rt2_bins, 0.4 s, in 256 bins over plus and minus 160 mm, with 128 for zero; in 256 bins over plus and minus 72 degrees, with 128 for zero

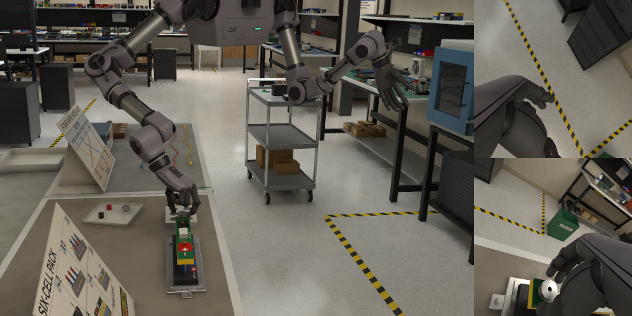R 295 -449 111, 0 -2 -100, 86 51 -1, 36, tips 15 21 124, 23 72 125, 5 72 125, -11 40 66, -27 38 59. L 526 349 388, 81 -4 -58, 45 -61 66, 96, tips 15 12 123, 26 -105 124, 5 -106 125, -16 -106 122, -40 -102 103. Base. Camera 1371 -1273 672, -69 67 -29, 69 72 2

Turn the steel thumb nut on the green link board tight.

0 128 128 128 129 128 205 160 128 128 128 128 128 128 128 128 128 128 128 128 128 128 128 128 128 128 128 128 128 0 128 128 128 128 128 128 128 128 128 128 128 128 128 128 128 128 128 128
